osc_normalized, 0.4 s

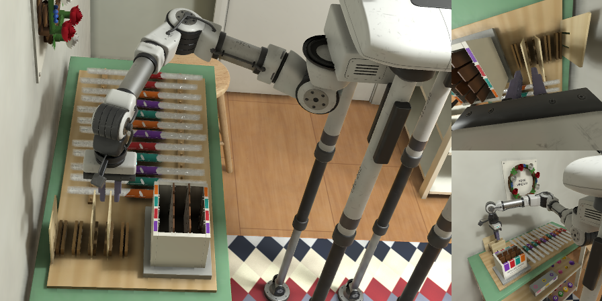R 731 235 179, -1 0 -100, 100 -1 -1, 20. Base. Camera 688 1304 1366, -13 -71 -69, -99 6 13

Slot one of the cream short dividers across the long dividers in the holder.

[0.002, 0.000, -0.198, 0.000, 0.000, 0.000, 0.63, 0.000, 0.000, 0.000]
